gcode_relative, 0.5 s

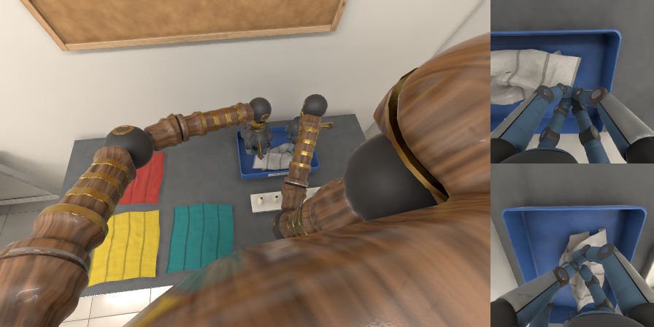R 434 -479 902, 5 -2 -100, -39 92 -4, 0, tips 0 11 173, 14 -1 172, 0 30 176, -14 1 171. L 495 -296 902, 0 0 -100, -39 92 0, 0, tips 0 9 179, 11 1 179, 1 -10 181, -8 -1 183. Base. Head -28 64. Camera 91 -31 1761, 38 -20 -90, -46 -89 0

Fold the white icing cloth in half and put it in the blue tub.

T1 G91 G1 X21.1 Y-10.2 Z-5.0 A1.1 B2.5 C-0.1 S0.0
T2 G91 G1 X26.2 Y-8.5 Z-4.3
